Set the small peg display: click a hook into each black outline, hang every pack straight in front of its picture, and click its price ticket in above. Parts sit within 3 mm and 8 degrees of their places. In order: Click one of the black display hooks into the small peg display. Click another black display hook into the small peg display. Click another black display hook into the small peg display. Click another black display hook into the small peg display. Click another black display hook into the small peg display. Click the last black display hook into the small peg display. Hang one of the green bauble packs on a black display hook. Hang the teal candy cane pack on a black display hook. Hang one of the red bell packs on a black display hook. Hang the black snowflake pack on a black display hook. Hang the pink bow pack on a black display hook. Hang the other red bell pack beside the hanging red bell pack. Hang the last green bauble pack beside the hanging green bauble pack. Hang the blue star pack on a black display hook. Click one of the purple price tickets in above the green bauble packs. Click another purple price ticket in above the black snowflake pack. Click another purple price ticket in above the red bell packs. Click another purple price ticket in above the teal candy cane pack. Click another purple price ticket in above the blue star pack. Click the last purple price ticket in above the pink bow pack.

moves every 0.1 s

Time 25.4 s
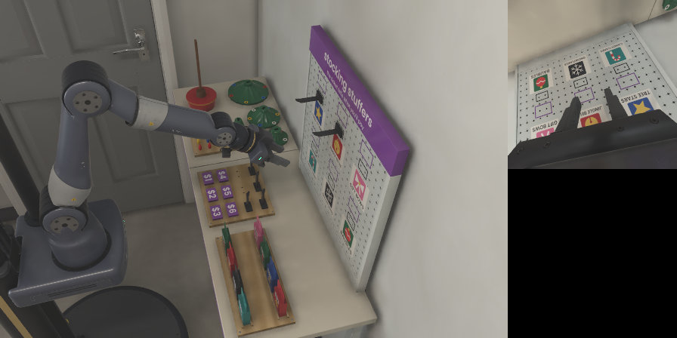C545 R525723485573564523475494597044e415639450

R475539511496498518500
R475539511496498518500
R476538510495498518500
R476539510494498519500
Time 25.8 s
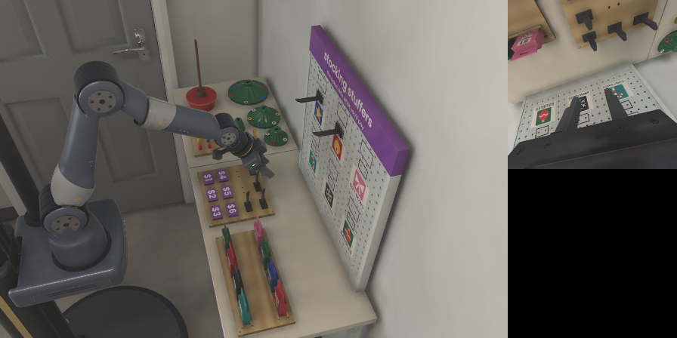C545 R513742490549585519474494596044e420642454

R477537509494499518500
R478536509494499518500
R479534508494499518500
R481532506493500517500
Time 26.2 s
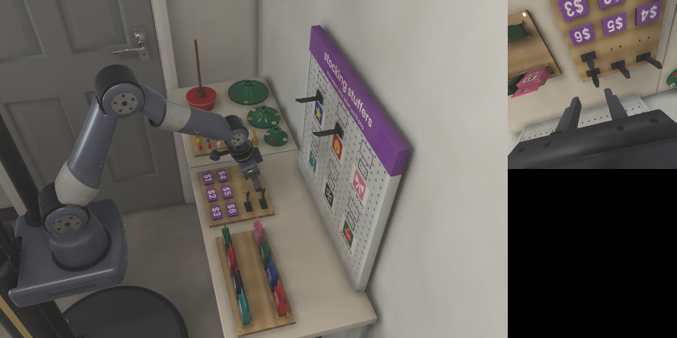C545 R504758494524596511474496596044e428648460

R483528505493500517500
R486525504493500516500
R489519502494501513500
R493511500496501509500
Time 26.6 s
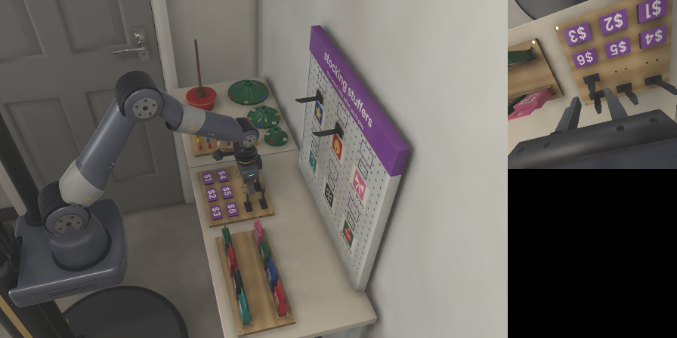C545 R499767496504600502475500597044e437656466

R496505499498501505500
hold
hold
R500499499500500500500
hold
